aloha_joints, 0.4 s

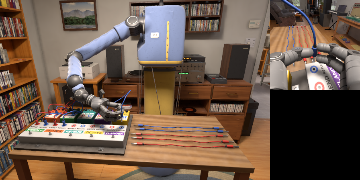R joints 41 56 -58 92 -31 32 135, 791 -215 136, 25 93 -28, 96 -26 -1, 6, tips 0 -16 159, 15 13 159, -15 13 160. Torso joints 815. Base. Camera 1542 -37 537, -94 -13 -33, -13 99 -1
[0.714, 0.981, -1.016, 1.602, -0.549, 0.558, 2.353, 0.04, 0.000, -0.016, 0.159, 0.015, 0.013, 0.159, -0.015, 0.013, 0.160, 0.815, 0.000, 0.000, 0.000]

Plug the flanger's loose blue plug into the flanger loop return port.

[0.677, 0.962, -0.997, 1.566, -0.538, 0.595, 2.314, 0.00, 0.000, -0.004, 0.152, 0.015, 0.006, 0.156, -0.015, 0.001, 0.153, 0.816, 0.000, 0.000, -0.001]
